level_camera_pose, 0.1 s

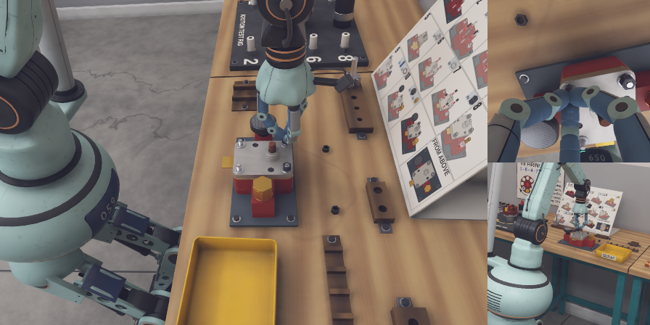R 44 450 501, 1 100 1, -71 2 -70, 0, tips 0 -7 147, 9 3 146, -4 4 145. Base. Camera 1359, -5 72 69, 100 7 0
R511612375501600501429502430000t500500500i500500500m500500500 B500500500

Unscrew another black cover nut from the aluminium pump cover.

R511615375501600501474501403000t500512493i485492491m512492493
